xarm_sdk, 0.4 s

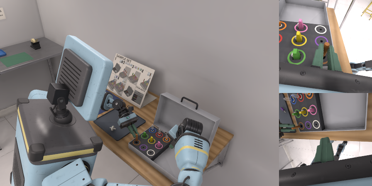R 505 -175 216, -2 45 -89, 28 -85 -44, 0. L 455 86 94, 5 -88 -48, -100 -5 0, 11. Base. Camera -18 -733 1022, 43 71 -56, 86 -52 0
right.set_servo_cartesian([505.0, -174.8, 216.4, -154.0, -6.6, 15.3])
right.set_gripper_position(0)
left.set_servo_cartesian([454.8, 86.2, 93.7, 179.9, -61.5, -86.8])
left.set_gripper_position(84)
base.move(0.0, 0.0, 0.0)

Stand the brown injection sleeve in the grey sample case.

right.set_servo_cartesian([505.0, -174.8, 216.1, -154.0, -6.7, 15.1])
right.set_gripper_position(1)
left.set_servo_cartesian([454.9, 86.5, 91.4, 179.3, -61.7, -86.3])
left.set_gripper_position(0)
base.move(-0.2, 0.0, 0.0)
